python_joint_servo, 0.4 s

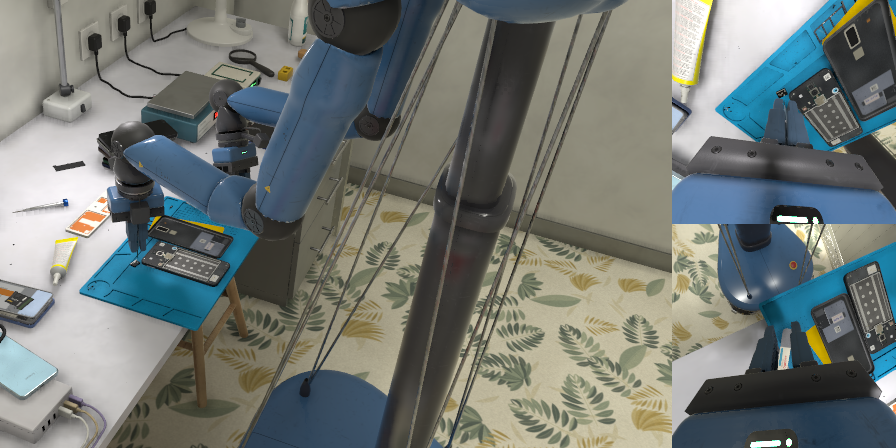R joints 1 -1 89 20 -108 14, 349 -146 50, -34 33 -88, 25 93 26, 22. L joints -19 9 83 0 -92 150, 468 80 59, 0 0 -100, -75 -66 0, 7. Torso joints 747. Base. Camera -130 1092 989, 17 -79 -59, -94 -30 13
right.servo_j([0.013, -0.022, 1.550, 0.354, -1.881, 0.242])
right.gripper.move(0.022)
left.servo_j([-0.335, 0.154, 1.451, 0.002, -1.606, 2.627])
left.gripper.move(0.007)
torso.move(0.747)
base.move(0.000, 0.000, 0.000)

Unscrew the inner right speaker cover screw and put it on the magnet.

left.servo_j([-0.377, 0.105, 1.517, 0.000, -1.623, 1.846])
left.gripper.move(0.000)
